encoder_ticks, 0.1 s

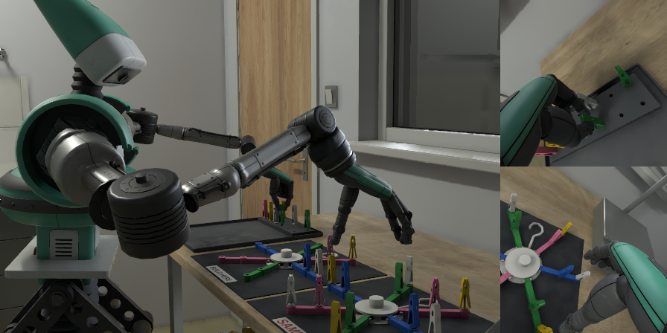R joints 61 65 -46 111 -120 79 -142, 524 -285 187, 0 0 -100, 100 0 0, 96, tips 15 -12 123, 21 106 124, 4 106 125, -13 107 122, -28 104 102. L joints 102 80 -110 83 77 -43 26, 532 540 79, 0 0 -100, -96 -28 0, 0, tips 15 -37 124, 16 -57 125, 6 -44 65, -10 -40 58, -21 -40 53. Torso joints 303. Base. Camera 187 -1243 441, 14 98 -13, 99 -14 -2
2746,2791,1527,3314,679,2942,436,96,15,-12,123,21,106,124,4,106,125,-13,107,122,-28,104,102,3203,2963,792,2988,2925,1559,2346,0,15,-37,124,16,-57,125,6,-44,65,-10,-40,58,-21,-40,53,303,0,0,2048

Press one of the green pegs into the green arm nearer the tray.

2746,2792,1527,3314,679,2941,436,96,15,-12,123,21,106,124,4,106,125,-13,107,122,-28,104,102,3229,2977,822,3004,2931,1505,2328,0,19,-65,110,22,-30,111,6,-45,64,-10,-41,57,-21,-40,52,303,0,0,2048
